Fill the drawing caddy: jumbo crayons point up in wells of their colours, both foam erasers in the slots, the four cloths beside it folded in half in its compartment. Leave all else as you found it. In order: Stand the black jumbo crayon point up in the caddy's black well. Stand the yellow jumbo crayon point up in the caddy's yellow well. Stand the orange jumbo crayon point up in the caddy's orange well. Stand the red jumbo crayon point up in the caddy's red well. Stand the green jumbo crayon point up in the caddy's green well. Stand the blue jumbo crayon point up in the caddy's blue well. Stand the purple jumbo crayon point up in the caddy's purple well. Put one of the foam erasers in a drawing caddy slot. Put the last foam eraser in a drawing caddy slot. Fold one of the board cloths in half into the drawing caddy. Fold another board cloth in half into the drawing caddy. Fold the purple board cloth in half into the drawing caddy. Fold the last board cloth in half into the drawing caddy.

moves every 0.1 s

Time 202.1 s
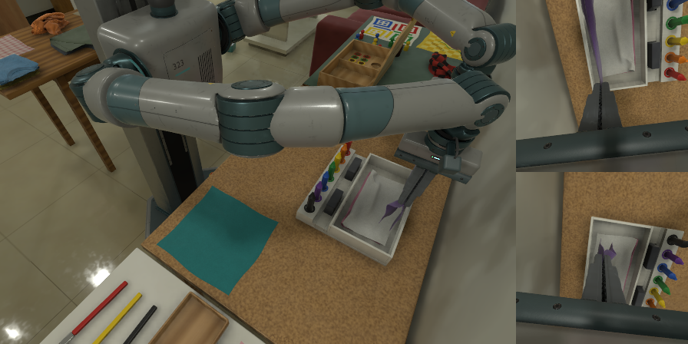C549 R583635343500600500416500555003e498568335 L609632382500600500416500555002e572559460

hold
hold
R487502507 L487501508
R475505515e485492483 L476504516
R466507521 L467505522
R463507523 L464505524
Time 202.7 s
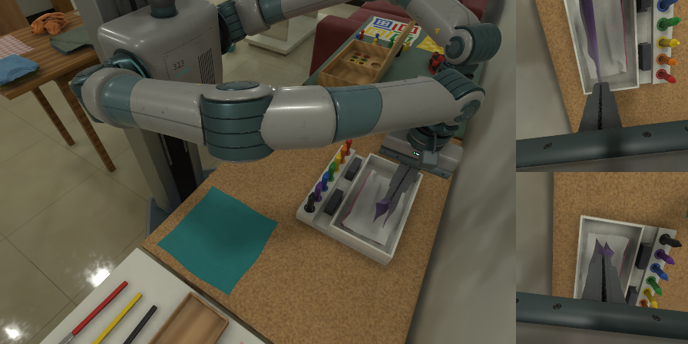C549 R576636347501600499416501555003e493565330 L602633387501600500416501555002e573556466

R465508522 L466507522
R469510520 L469510520
R475512516 L476512516
R481514512 L481514513
R486515508 L487515509
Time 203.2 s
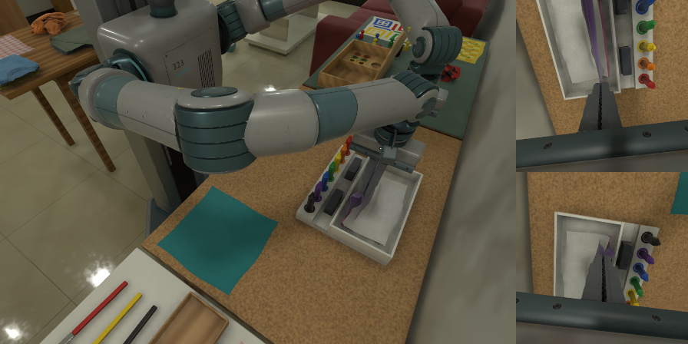C549 R565642355500600500416500555003e486564323 L591638394500600500416500555002e574554476

R490516506501501501500 L490516507501501501500
R491515505 L491515506
R491514505501500502500 L491513506501500501500
R490512506 L490511506501500501500
R489510506501500502500 L490509506501500501500
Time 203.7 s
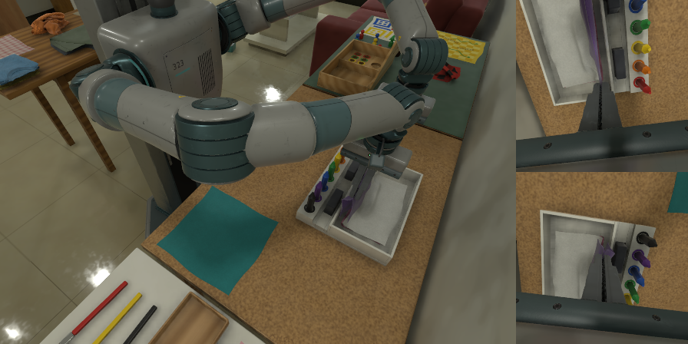C549 R562648357498600501416498555003e486566321 L588644396499600501417498555002e575556478

R492509504 L492509505501500502500
R495509502501500502500 L496509503
R500509499 L501509499501500502500
R504508496501500502500 L506509496
R508508494 L509509494502500501500
